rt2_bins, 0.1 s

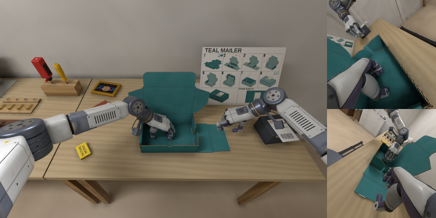R 525 -276 67, -2 14 -99, 3 99 13, 24, tips 16 20 106, 17 75 108, 6 43 74, -10 40 66, -22 38 59. L 526 10 17, 0 0 -100, -1 100 0, 46, tips 16 -16 124, 21 -77 125, 4 -76 125, -12 -76 121, -28 -79 109. Base. Head 0 48. Camera 125 1 652, 67 0 -74, 0 -100 0

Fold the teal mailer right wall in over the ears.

0 128 128 128 128 128 128 190 128 128 128 128 128 128 128 128 128 128 128 128 128 128 128 128 128 128 128 128 128 190 128 127 127 128 128 128 128 128 128 128 128 128 128 128 128 128 128 128 128 128
